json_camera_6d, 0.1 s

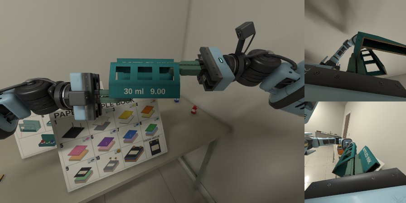R 54 -83 282, -100 1 -4, -3 -84 54, 2. L -65 -13 286, 100 0 2, 0 -99 -17, 2. Base. Head -3 30. Camera 503, 0 -86 -51
{"right": {"position": [0.054, -0.083, 0.282], "rotation": [0.031, -0.536, -0.844, -0.028, -0.844, 0.535], "gripper": 0.002}, "left": {"position": [-0.065, -0.013, 0.286], "rotation": [-0.020, -0.167, 0.986, 0.001, -0.986, -0.167], "gripper": 0.002}, "base": [0.000, 0.000, 0.000], "head": [-0.052, 0.530]}

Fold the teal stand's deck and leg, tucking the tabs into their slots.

{"right": {"position": [0.053, -0.063, 0.290], "rotation": [0.026, -0.690, -0.724, -0.058, -0.724, 0.688], "gripper": 0.000}, "left": {"position": [-0.065, -0.014, 0.287], "rotation": [-0.009, -0.322, 0.947, -0.017, -0.947, -0.322], "gripper": 0.000}, "base": [0.000, 0.000, 0.000], "head": [-0.052, 0.531]}
